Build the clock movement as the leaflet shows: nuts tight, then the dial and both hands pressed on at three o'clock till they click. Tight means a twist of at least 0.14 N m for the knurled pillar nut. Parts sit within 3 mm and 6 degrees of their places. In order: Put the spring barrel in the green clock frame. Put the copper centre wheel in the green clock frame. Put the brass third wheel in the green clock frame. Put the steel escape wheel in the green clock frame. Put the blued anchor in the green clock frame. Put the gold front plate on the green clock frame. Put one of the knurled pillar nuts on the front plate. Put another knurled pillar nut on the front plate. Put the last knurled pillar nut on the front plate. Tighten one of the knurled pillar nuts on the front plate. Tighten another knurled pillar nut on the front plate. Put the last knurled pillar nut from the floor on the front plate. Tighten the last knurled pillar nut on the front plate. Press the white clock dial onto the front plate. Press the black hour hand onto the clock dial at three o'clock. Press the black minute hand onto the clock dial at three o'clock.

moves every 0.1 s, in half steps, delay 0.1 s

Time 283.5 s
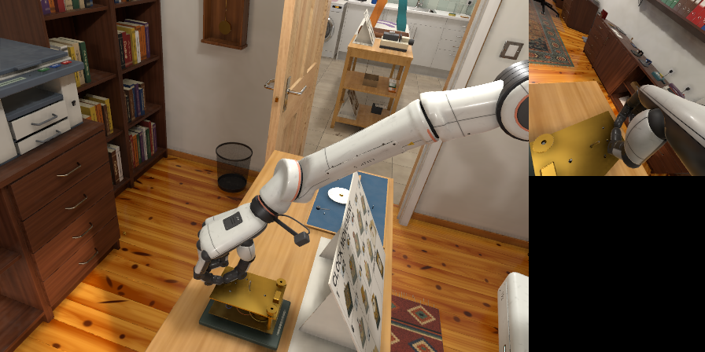C532 R494659390495600500404496472000t525553654i527573655m509564589r486561580l469559572e601535378

hold
hold
hold
hold
hold
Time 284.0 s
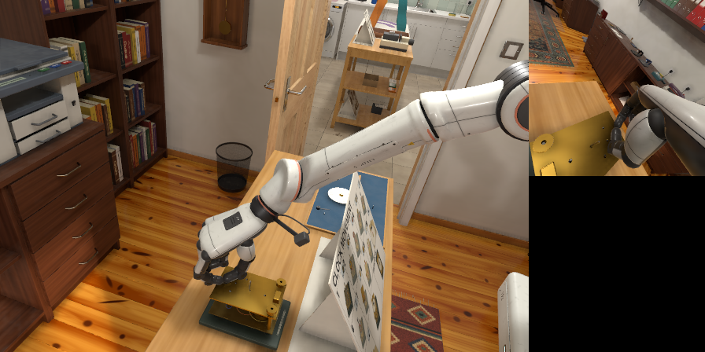C532 R494659390495600500404496472000t525553654i527573655m509564589r486561580l469559572e601535378

hold
hold
R497484502
R497462502t501510495i501493496m500500502r499500501l501499502
R497450502t502514493i502489494m500499503r499499502
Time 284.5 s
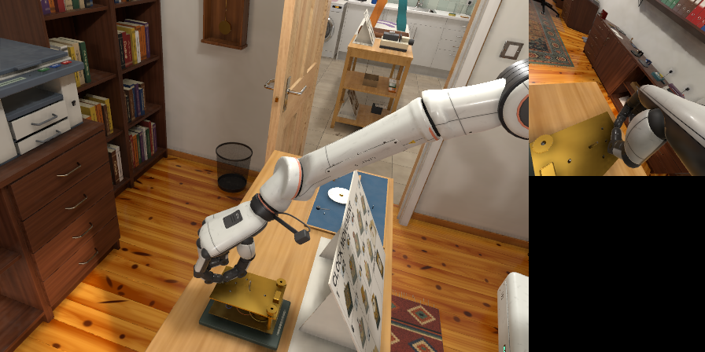C532 R494656391495600500404496472000t524554654i527572655m509564589r486561580l469559572e602535378

R498456501t502513494i502488494r500499503l501499503
R498476501t502513494m500500502
R497494502t502514493i502488493r500500501
Rt502516493i500487493m500500501
Rt502516492i499487492
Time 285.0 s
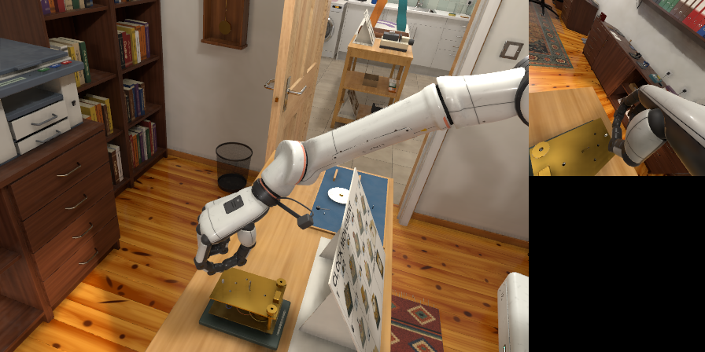C532 R494648390495600500404496472000t524557653i530571655m509563593r486560583l470558575e605530377

Rt502514493i501488493m500501498r500501497l500501498
Rt502510495i502493495m500501496r500501496l500501497
Rt501507496i501496497m500500496r500501497
Rt501501502i499505507m500497504
Rt500483516i498530522m499497532r500499502l500499501
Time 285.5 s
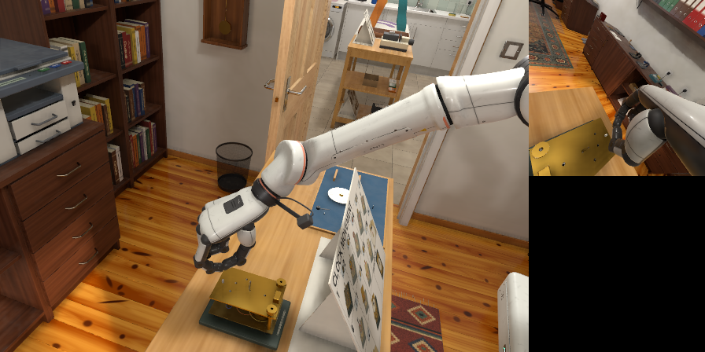C532 R494648390496600500404496472000t524557653i529572655m509563589r486560580l469559572e605530377

Rt497450525i501560525m498521570r500498506l501499502
Rt497432517i506563513m499566578r500496507l500499505
Rt498450506i507543499m501578553r500500508l501498509
Rt500473497i504520495m502556519r500500506l500498505
Rt500491498i502513496m501525502r500500506l501499503
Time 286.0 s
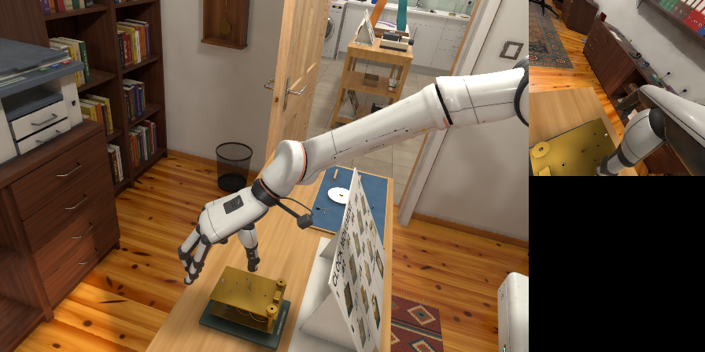C532 R494648390496600500404496472120t521491677i533638680m508627677r486558588l469557580e605530377

Rt500494498m500516500l501500502
Rm500512500
Rt500498500i500503499r500500501l500500503
hold
Rt500501501i500503499l500499502
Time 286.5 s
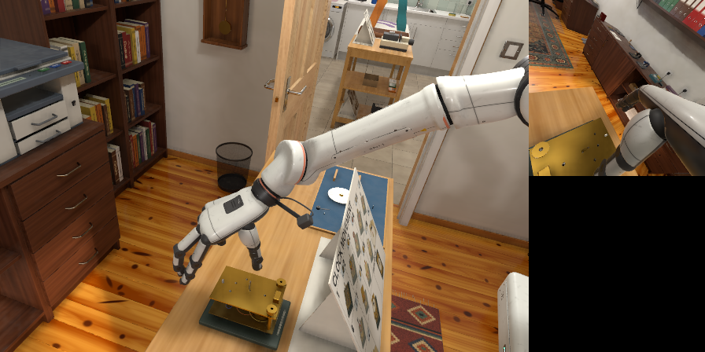C532 R494648390496600500404496472136t521483675i534646678m509649678r486557593l469556583e605530377

Rt500508502i500498500m500498500
R501502502500492497500t500514502i500492501m500492500
R503500498501484494500i500489500m500488500
R506498495504472492500t500510500m500488500
R509496493504462489500m500488500
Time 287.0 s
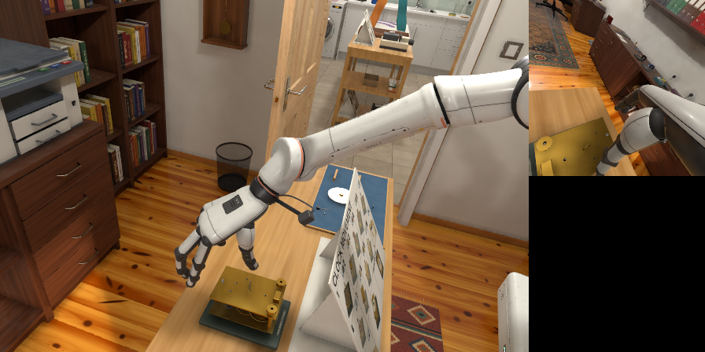C532 R495648390498600501407499463120t521496677i533635680m509639678r486557593l469555585e605531378

R511496491506456488500i500495499m500488500
R514496492507454487500t500502498i500489500m500488500
R514496489508454488500t500508500i500488500m500488500
R514496489508454488500t500513500i500489500m500488500
R516496488510454487500t500512500i500488500m500488500
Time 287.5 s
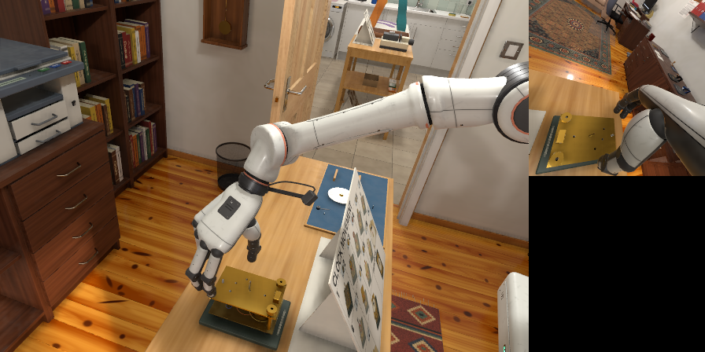C532 R499646387506599510431511428096t522505677i533623678m509621678r486557593l469555585e601536378

R514496489511454488500t500511500i500488500m500488500
R514496486511454491500t500511500i500488500m500488500
R516496488511454491500t500511500i500488500m500488500
R517496489514454492500t500510500i500488500m500490500
R516496488513454494500t500510500i500495500m500495500
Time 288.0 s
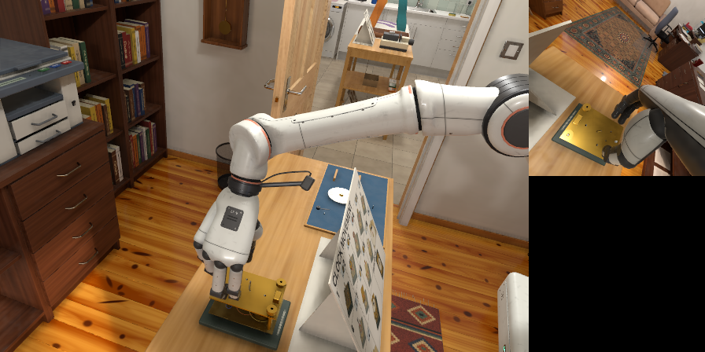C532 R504643384506597524470525408059t522523677i533605678m509602678r486557593l469555585e596540375

R517496486515454496500t500510500i500495500m500497500
R518496488515454496500t500501500i500498500
R518498488513454497500t501511498i499490498m500493498r500500498l501501498
R518496488514452499500t500502500i500498500m500499500r500500501l501500500
R520496489516452500500t500508499i500497499m500497499r499500500l501500500
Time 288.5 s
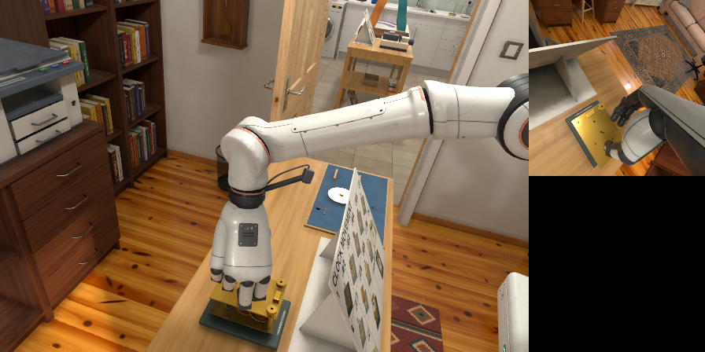C532 R509641380493593537512538408038t522535676i533594677m509594677r486557593l470556584e597538369

R520496489514454502500t501517496i500493499m500494498r500501497l500500497
R521498491512454503500t499500501i500502501m500503501r500500501l500500501
R521498491514454504500r500500501l500500501
R521498491512454506500
R521498491511454507500
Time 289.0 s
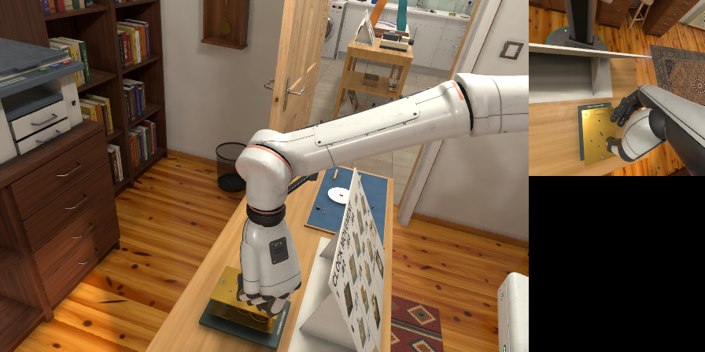C532 R514640377471586542548551429037t521538677i533596678m509597678r486557594l470555584e603530362

R521498494511456507500
R521500494509458508500
R516502495508464507500
R512504498504474505500
R504506499501486502500
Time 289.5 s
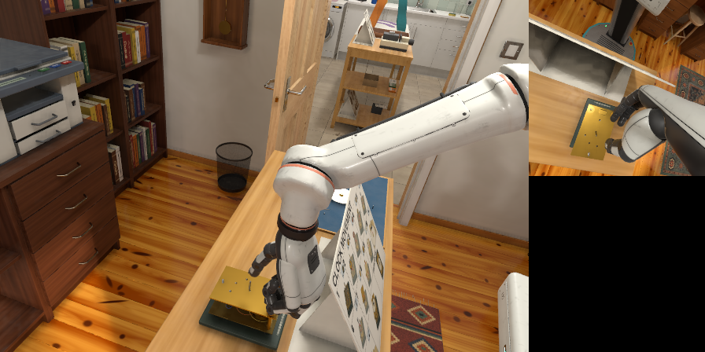C532 R518639374449579533566561457039t521536677i533597679m509597678r486557594l470555585e613520358

R500504503
hold
hold
hold
R500512503
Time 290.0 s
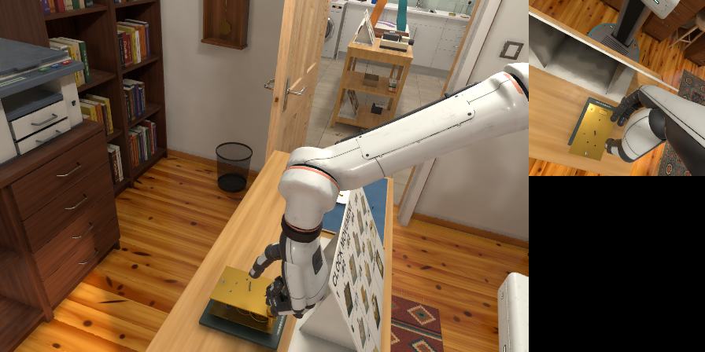C532 R518639374447579532568561460039t521536677i533597679m509597678r486557594l470555585e614519358

R500522503
R501526504
R501526504500502500500
R498530504500508500500
R497530505499518498500
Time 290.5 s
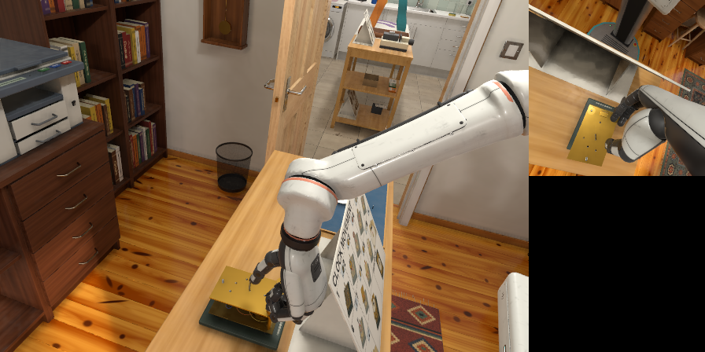C532 R519644374448579533567561458039t521536677i533597679m509597678r486557594l470555585e612521358

R498520507497550500500
R499514508497582500500i501503500
R500512510499596498500i501504500
R502512509500598500500i501505501m500504502
R505512509501600502500i501506501
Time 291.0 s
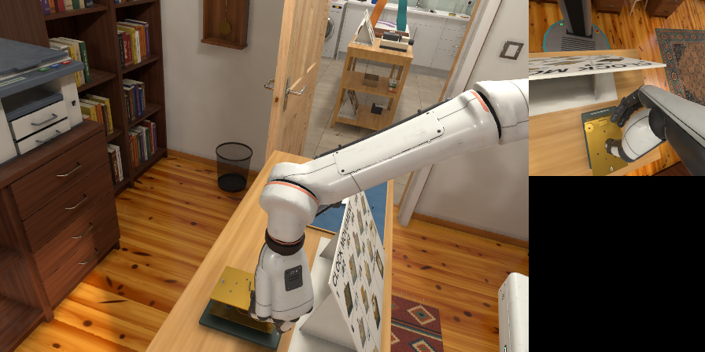C532 R521647376479580556529559425037t521536677i533594677m509594677r486557594l470555585e607525359

R506512508501602502500m500505502
R506512508501604502500i501507501m500506502
R508512507501602502500
R508514507501602502500i501507502m500507503
R508514504503604500500i501507502
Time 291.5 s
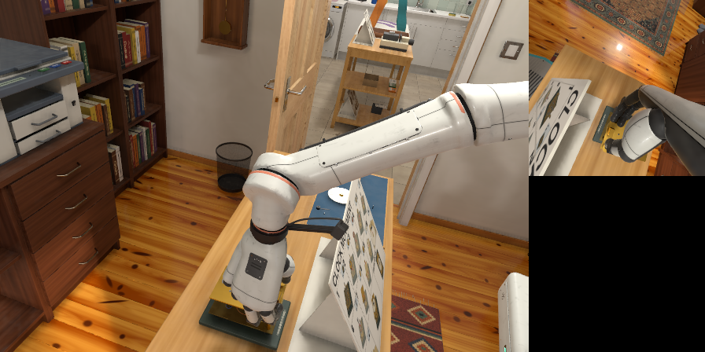C532 R525646375535580548454559434038t521536677i533595677m509595677r486557594l470555585e603530361

R507514502502604499500m500507503
R507516502502604499500i501508502
R506516501503602498500m500507503
R506516501503600498500m500508503
R506516501503598500500i501509502
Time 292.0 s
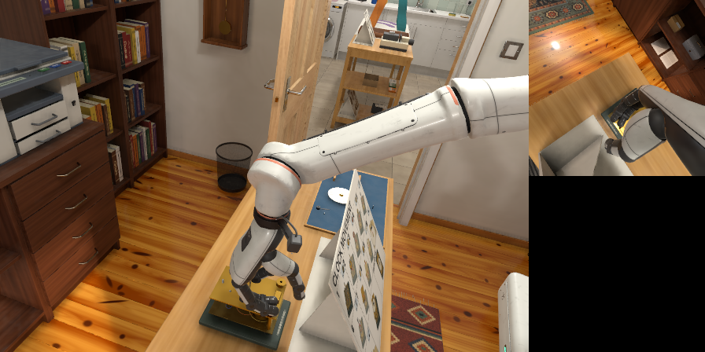C532 R527646371559580496420559503038t521536677i533595678m509595677r486557594l470555585e603529365

R506516498507588505500m500509503
R506516498509578508500i501510502
R505516496509574508500i502511501
R503514498509576505500i502512501m500510503
R499512498508580501500
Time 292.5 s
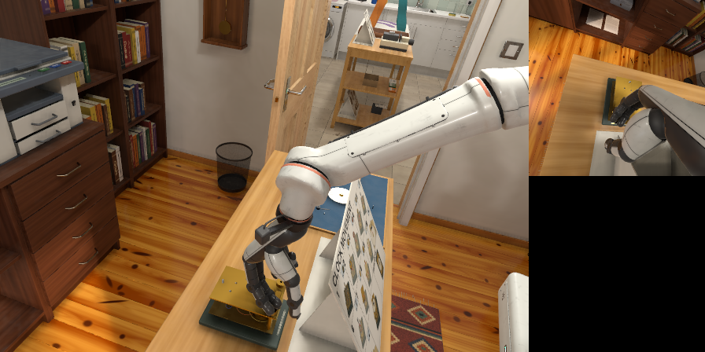C532 R526647367533586460443551564038t521536677i534594678m509596678r486557594l470555585e611522364

R494510499506584498500i501512502
R493508501502592496500i501512502
R493506503498588497500
R495508504498550497500
R500510503499514496500m499505501
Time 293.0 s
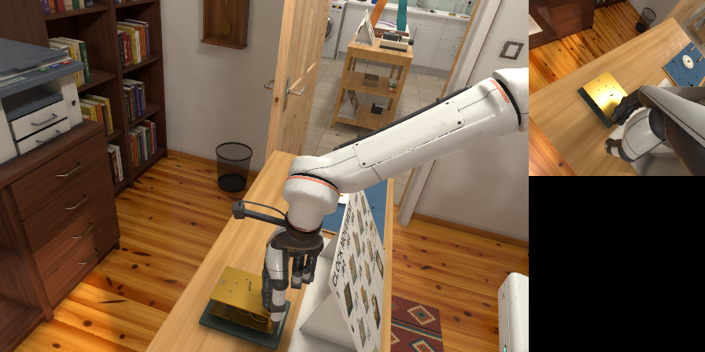C532 R522646366495587451505549587043t521536677i534600678m509601679r486557594l470555585e613520361

Ri501507501m499503501
hold
R502508503i501506501m500501500
R501496504
R501488504499488498500i500505501m500500499
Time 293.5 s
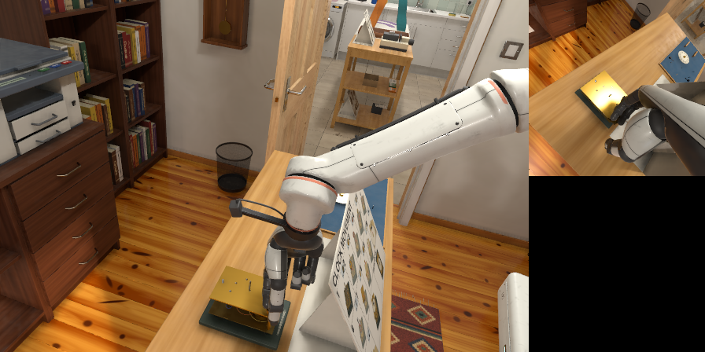C532 R522646366495587451508549587044t521536677i534600678m509602679r486557594l470555585e612521360

R504490505500450500500m500497499
R508498504500416500500i499494499m500496499
R508502507499408498500i499493499
R505502509495416497500i500494499m500498500
R503502510492420496500
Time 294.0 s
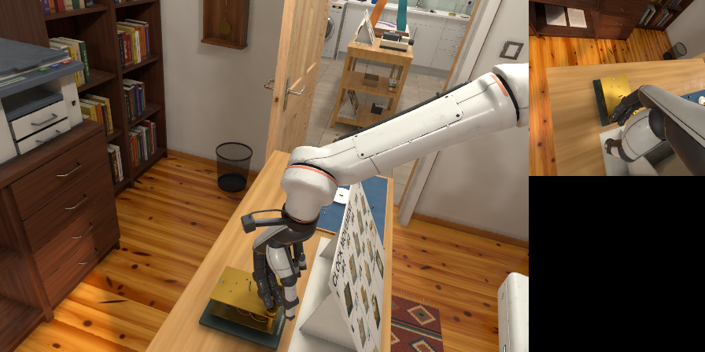C532 R526644367526587457457550575041t521536677i534599678m509598678r486557594l470555585e613520362

R499502511491424492500i500499500
R496502511490426487500
R495502509491424489500
R497502510495412494500
R501502507498404497500
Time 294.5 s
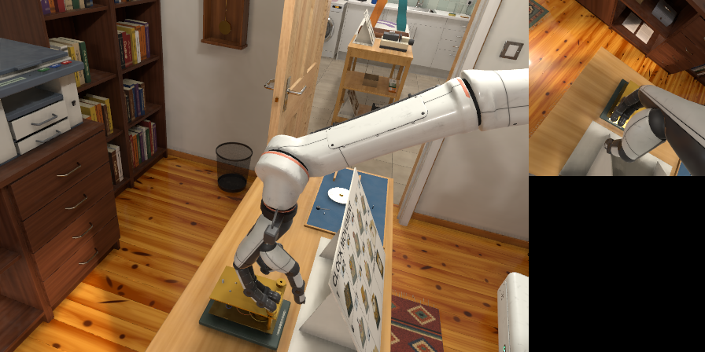C532 R527643371557580484423560523040t521536677i534598678m509598678r486557594l470555585e606526365

R498502507499400498500
R498504507500400500500
R496504508498400501500
R495502507497398500500
R493502508499398498500
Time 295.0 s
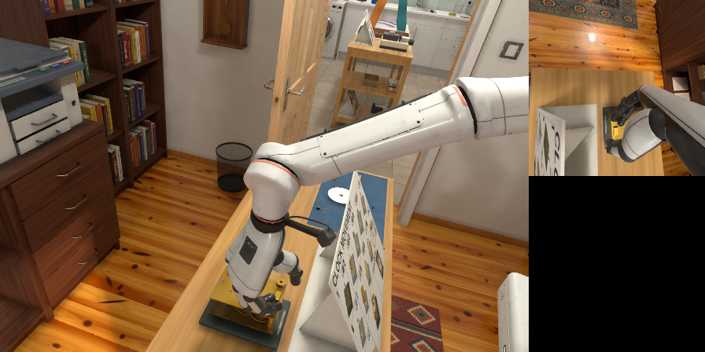C532 R527643375546580539438560449040t521536677i534598678m509598678r486557594l470555585e604529362

R494502505500398500500
R494504505500398500500
R495504504499398498500
R493502503499400498500
R493502501499402498500
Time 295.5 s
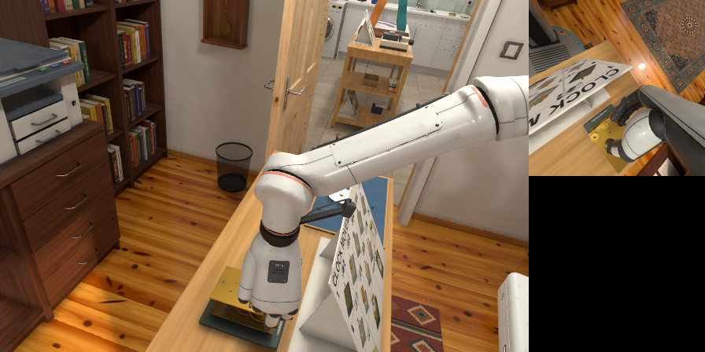C532 R522643377492580560509560421040t521536677i534598678m509598678r486557594l470555585e607525359

R493504501502402499500
R496510501503402500500
R494516499503412500500
R496526501502454499500
R495530504499506498500
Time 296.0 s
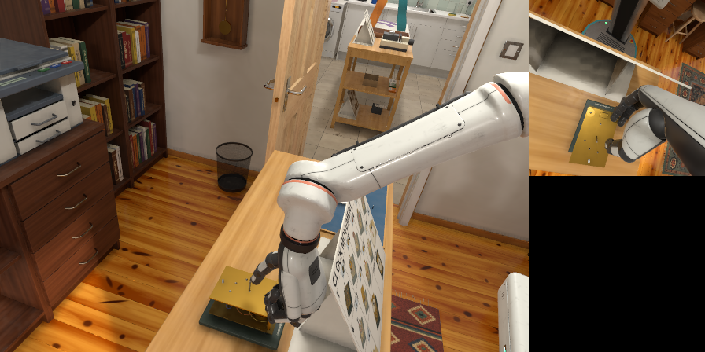C532 R519645374448579533566562457040t521536677i534598678m509598678r486557594l470555585e612521358

R496522508498554497500
R496518511499586498500
R497516510500598500500i501505501m501504502
R499516511501600502500i501506501m501505502
R502516512501602502500i501507501m501506502
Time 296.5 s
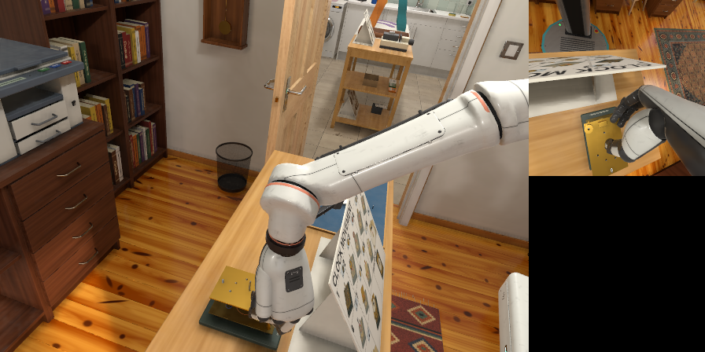C532 R521647376480581556528559425036t521536677i533593677m509594676r486557594l470555585e607525359

R504516512501604502500i501508502m500507503
R506518511503606500500
R507518509503606500500i500509502m500508503
R509518508503604500500
R509518508504604499500i501510502m500509503
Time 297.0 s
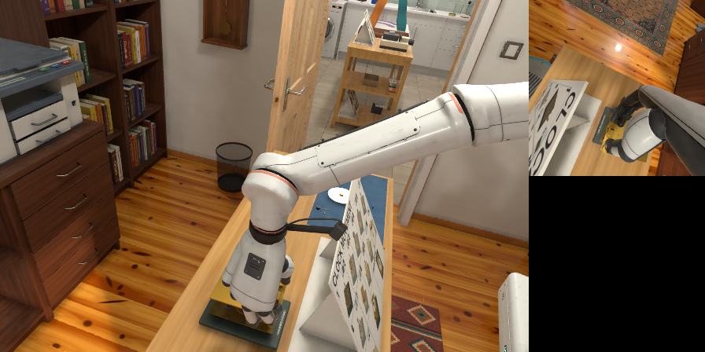C532 R525647375536581546452559435037t521536677i533594677m509595677r486557594l470555585e602530361

R509520505504606499500i501510502
R508520504504606499500m501509504
R508520504503606498500i501511502
R507520502503602498500m500509504
R507520499503596498500
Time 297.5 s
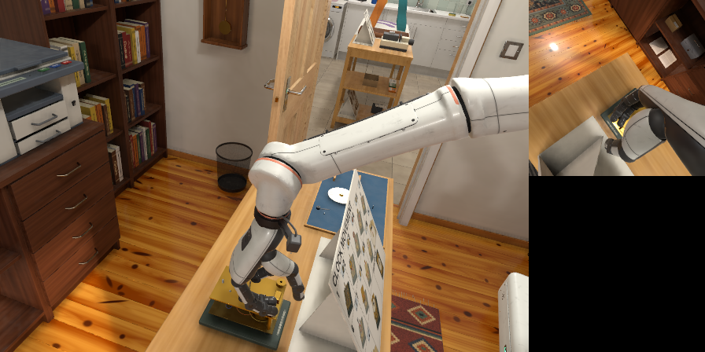C532 R527647371558581495419559504038t521536677i534595677m510596677r486557594l470555585e603529365

R509522498507588502500i500512502m500510504
R507522497509578505500m500510504
R507522497511576507500i500513503m500511504
R505520496510578503500i501513503
R502518496507580499500i501514503m499512504
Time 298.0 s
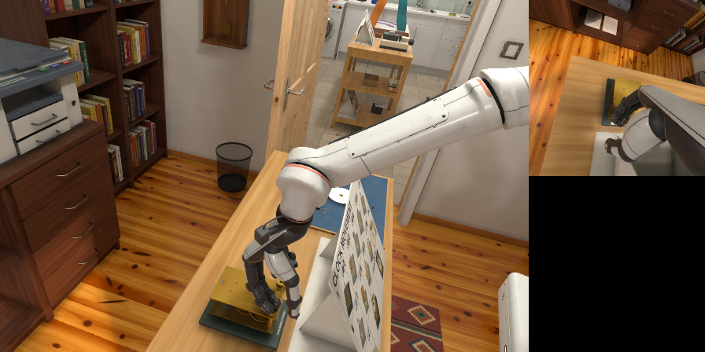C532 R526647368532586460443551565038t521536677i533595678m509596678r486557594l470555585e611522364

R498516497503586498500
R496514501499596496500i502515502
R495514504498586494500
R497514505498548494500m500509502
hold
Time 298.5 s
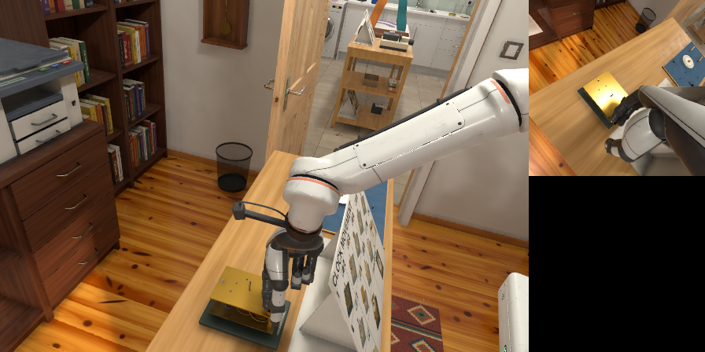C532 R522646366495587451505549587041t521536677i533598679m509599679r486557594l470555585e613520361

Ri502512501
Rm500507501
R502510503
R502494506i503512501m500506501
R502486506499484498500i502511501
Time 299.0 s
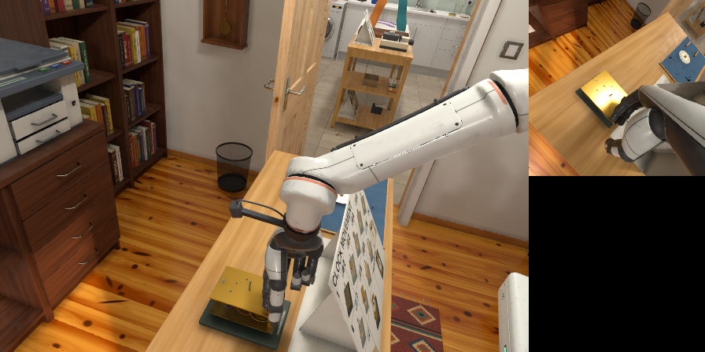C532 R522646366495587451507549587043t521536677i534600678m509602679r486557594l470555585e612521361

R505490506500446500500i501506500m500497499
R507498505502416499500i499493499m500493498
R505502506499410498500i498489499
R503502507493416498500i498490499m500496499
R503502510491420495500
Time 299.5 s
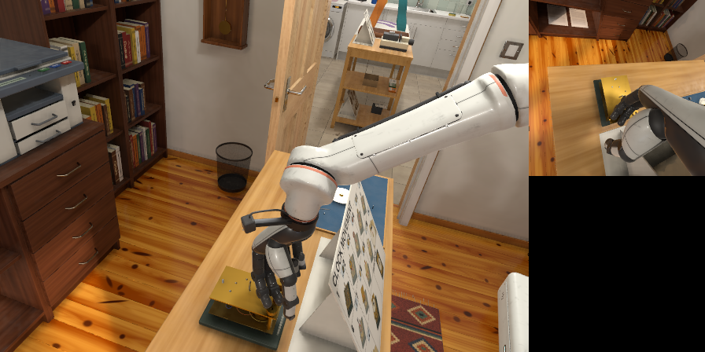C532 R526644367526587457456550574042t521536677i534601678m509598678r486557594l470555585e613520362

R499502511491424492500i500498500
R496502511491428489500
R497502510491422489500
R499502508495410494500
R498504507499404498500
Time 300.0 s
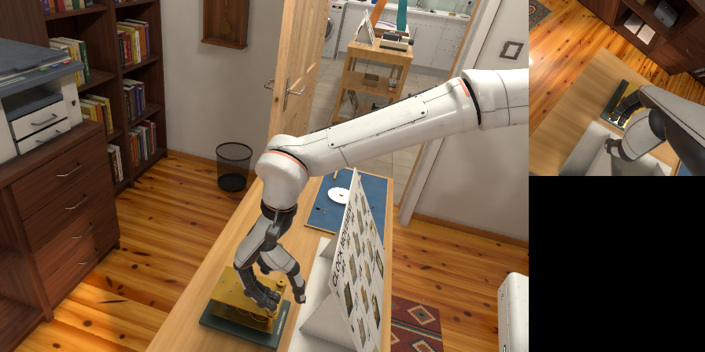C532 R528643371558580485423560521040t521536677i534597678m509598678r486557594l470555585e606526365

R498502507500400500500
R499504508499396498500
R495502509499396498500
R493502508500396500500
R494504505498396501500
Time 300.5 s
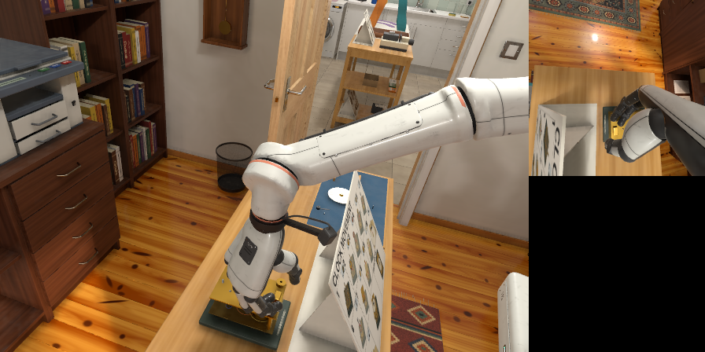C532 R526643375545580541441561447040t521536677i534597678m509598678r486557594l470555585e603529362

R494504505499396498500
R494502505499398498500
R494502505499402498500
R494502502499400498500
R493504501499400498500
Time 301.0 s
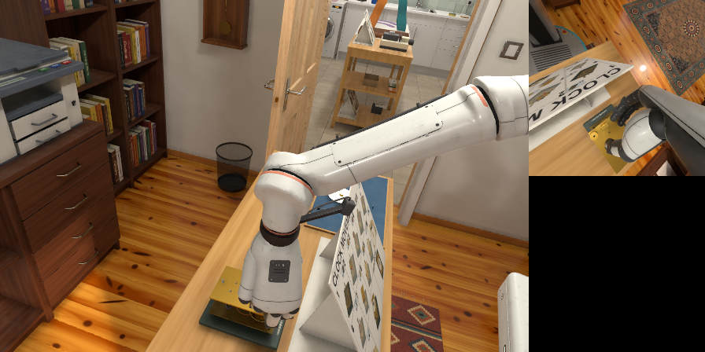C532 R522643377491580559512560421040t521536677i534597678m509598678r486557594l470555585e607525359

R493506501502402499500
R496512501503402500500
R496518498501418502500
R494526502500464500500
R494528505500516497500
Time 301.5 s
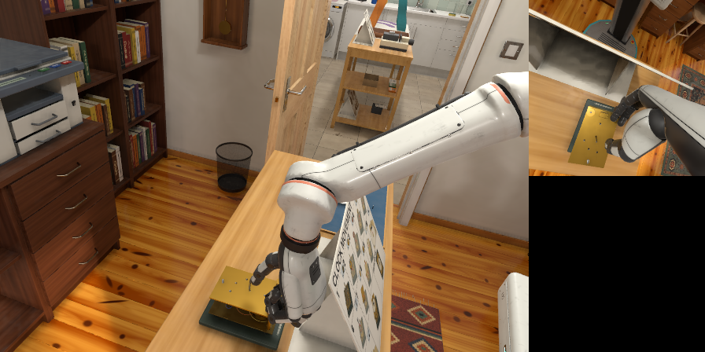C532 R519646374448579533566562457040t521536677i534597678m509598678r486557594l470555585e612521359

R498520507499560496500
R499516508499590498500
R500516510500600500500i500506501m501505502
R502516512500602500500
R503514510501604502500i500508501m501507503
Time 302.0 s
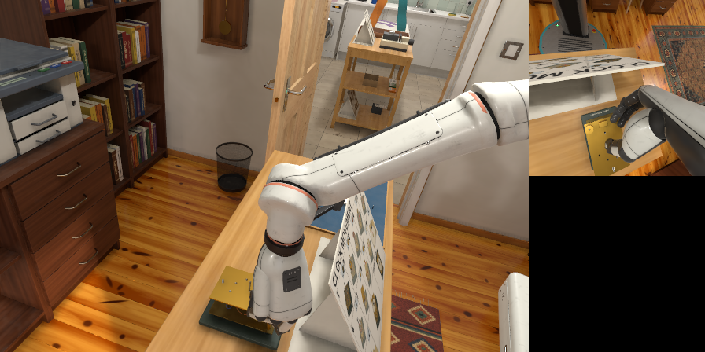C532 R521647376482580557525559424035t521536677i533593677m509593676r486557594l470555585e606526359

R506514511502604503500i501508502
R506516508503606500500i501509502m500508504
R508516507503604500500m500508504
R508518507503604500500i501509502m500508504
R508518504503602500500i501510503m500509504
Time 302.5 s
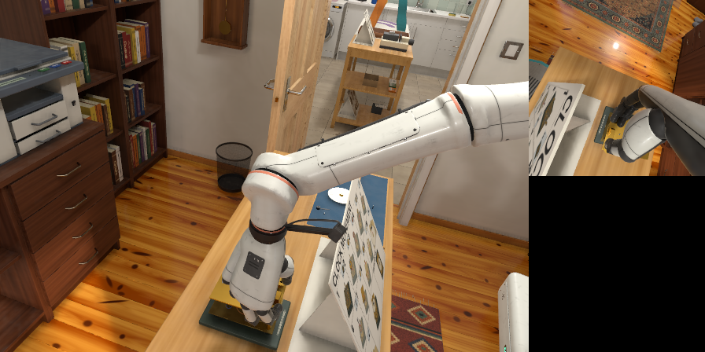C532 R525647375538581546450559437037t521536677i533594677m509594677r486557594l470555585e602530361

R508518504503604498500m500510504
R507518502503606498500i501511502
R507520502503606498500m500510503
R506520501503602498500i501512501m500511503
R506520501506598501500
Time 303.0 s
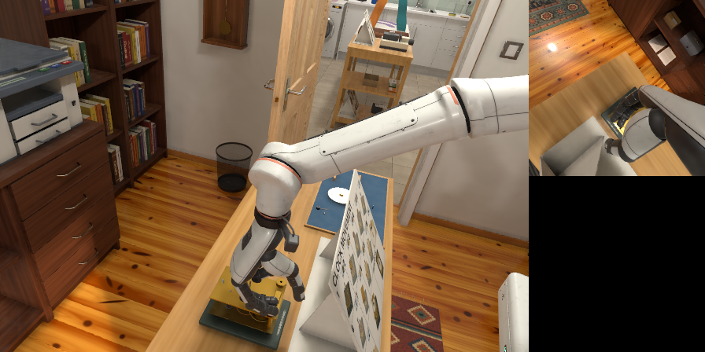C532 R527647371559581492420559507037t521536677i533595678m509595678r486557594l470555585e603529365

R506520498507586505500i501513502
R506520498509576508500m499513504
R505520496511576507500i501514503
R500518497510578503500i502515503
R499516498507582499500m499514504
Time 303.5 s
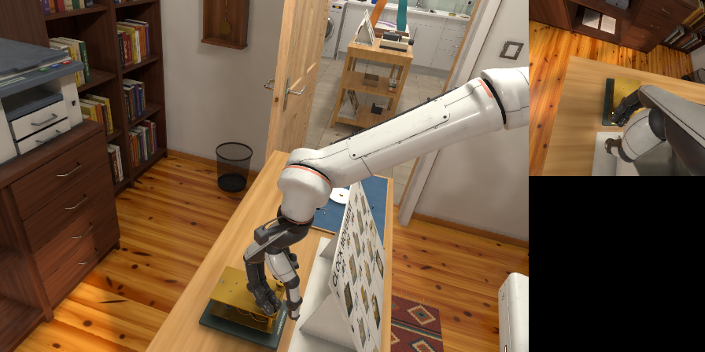C532 R526647367530586459445551566037t521536677i533594678m509595678r486557594l470555585e611522363

R496514501505588496500i502516502
R493512503499598496500
R495512507498580494500i502516502m500512503
R498514507499538496500
Rm500509502
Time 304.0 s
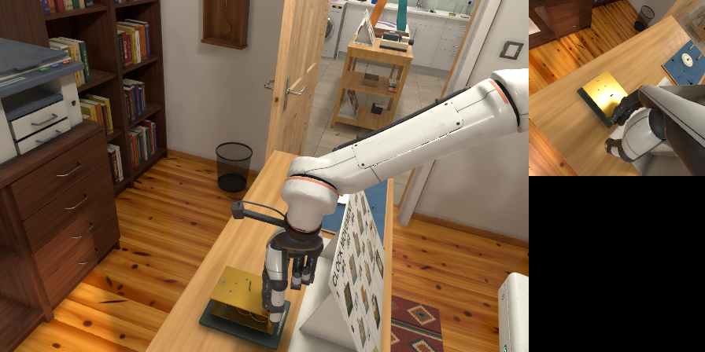C532 R522647366495587451506549587042t521536677i533598678m508600679r486557594l470555585e612521361

Rm500508502
Ri502512502m501507502
R501506504i502512501
R502492506m501506501
R502488506499478498500i502510501
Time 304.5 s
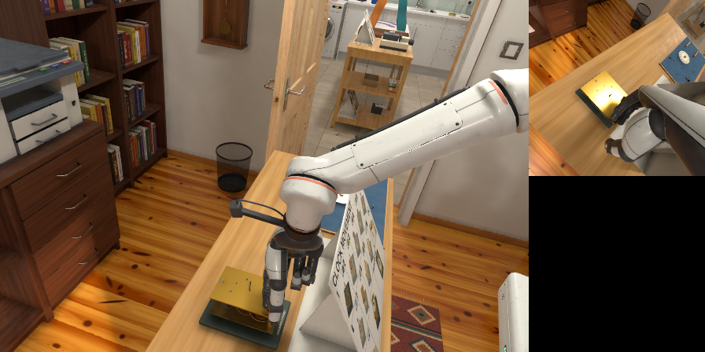C532 R522646366495587451507549587045t521536677i534602679m509603680r486557594l470555585e612521361

R505494506500436500500i501504500m500496498
R507500505500412500500i499491499m500492498
R506502508498412497500i498489498
R505502509495418497500i498490499m500495499
R502502509491422495500
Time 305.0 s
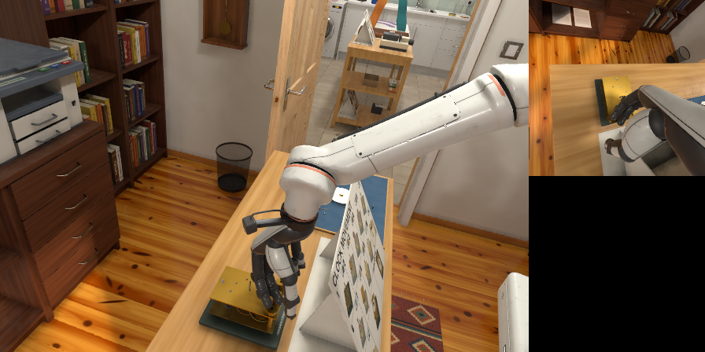C532 R526644368528586458454551573042t521536677i534600678m509599678r486557594l470555585e613520362

R497502510490424490500i500498500
R496502511490426487500i500499500
R497502510493422491500
R497502510496410495500
R498502507499400498500
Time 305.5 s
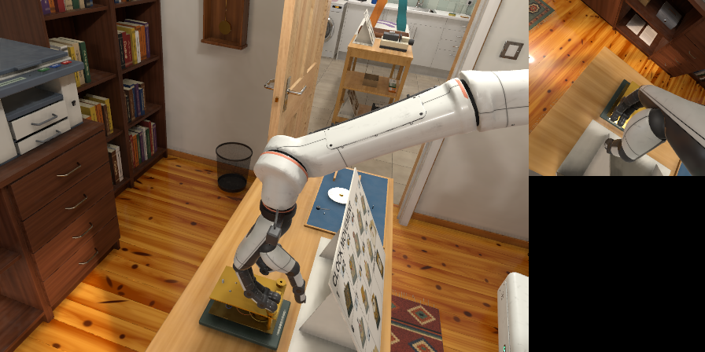C532 R528644371559580487422560518040t521536677i534597678m509597678r486557594l470555585e606527365

R498502507499398498500
R496504508500396500500
R496504508498396501500
R497502505497396500500
R493502508499396498500
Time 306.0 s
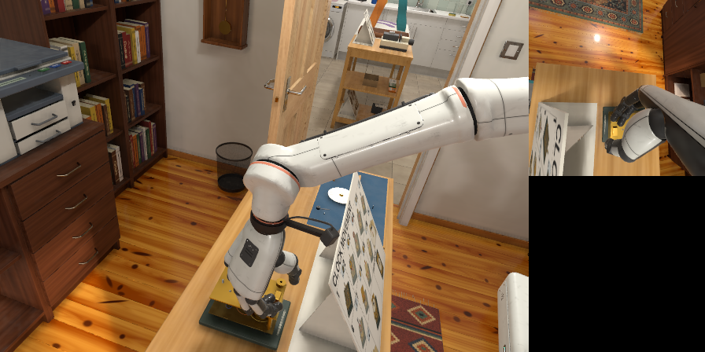C532 R526644375543580542443560445040t521536677i534597678m509597678r486557594l470555585e604529362

R492502506500396500500
R493504503499398498500
R493504503499402498500
R494504502499402498500
R496502501500400500500
